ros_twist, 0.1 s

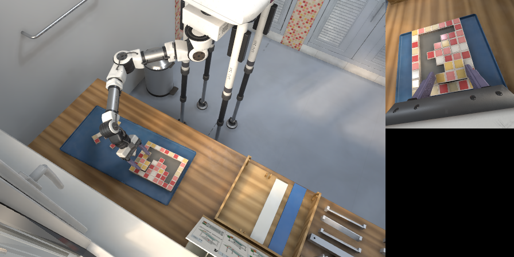R 786 101 52, -12 62 -77, 98 18 -1, 73. Base. Camera 1126 572 1263, -44 -28 -85, -60 80 5

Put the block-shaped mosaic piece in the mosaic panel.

twist: {linear: {x: 0.000, y: -0.002, z: -0.006}, angular: {x: 0.00, y: 0.00, z: 0.00}}
gripper: {position: 0.067}
cmd_vel: {linear: {x: 0.000, y: 0.000}, angular: {z: 0.00}}
